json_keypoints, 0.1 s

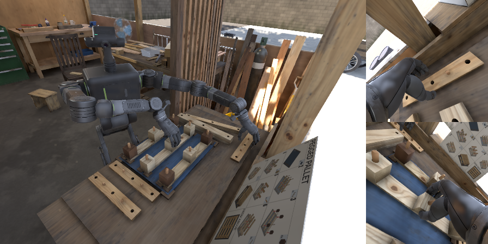R 455 165 91, 0 0 -100, 89 45 0, 48, tips 15 15 125, 21 78 126, 4 77 126, -13 78 121, -27 80 110. L 643 557 63, 0 0 -100, -94 -35 0, 60, tips 15 -9 125, 21 -85 126, 4 -85 125, -12 -85 122, -28 -87 109. Base. Camera 1074 -198 726, -67 46 -58, 54 84 5
{"right": {"points": [454.7, 165.4, 210.9, 424.6, 149.9, 90.9, 485.3, 180.2, 91.0], "thumb": [15.1, 15.0, 124.8], "index": [21.2, 78.2, 125.8], "middle": [3.7, 77.5, 126.1], "ring": [-13.0, 77.8, 121.4], "little": [-27.2, 80.0, 109.8]}, "left": {"points": [642.6, 556.7, 182.8, 605.0, 542.6, 62.8, 680.3, 570.8, 62.9], "thumb": [14.9, -9.1, 124.6], "index": [20.9, -84.5, 125.7], "middle": [4.0, -84.5, 125.5], "ring": [-12.4, -84.9, 121.8], "little": [-27.5, -86.8, 108.9]}, "base": [0.0, 0.0, 0.000]}

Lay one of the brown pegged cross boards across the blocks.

{"right": {"points": [455.0, 165.4, 211.6, 432.3, 153.6, 91.6, 478.3, 176.6, 91.6], "thumb": [16.1, 33.0, 121.8], "index": [21.2, 70.2, 124.8], "middle": [3.7, 73.5, 124.1], "ring": [-13.0, 73.8, 121.4], "little": [-27.2, 76.0, 108.8]}, "left": {"points": [643.0, 557.2, 183.5, 605.8, 543.2, 63.4, 680.7, 571.3, 63.5], "thumb": [15.0, -9.2, 124.6], "index": [20.8, -84.7, 125.7], "middle": [4.1, -84.7, 125.5], "ring": [-12.3, -84.8, 121.8], "little": [-27.3, -86.4, 108.9]}, "base": [0.0, -0.1, 0.000]}
